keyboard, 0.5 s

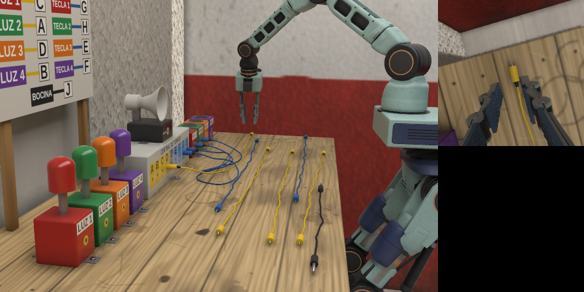R 124 331 1977, 5 97 25, 98 0 -20, 30. Base. Camera 1205, 0 22 98, 100 -1 0

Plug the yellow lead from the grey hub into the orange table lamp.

> d9 f42 w11 e1
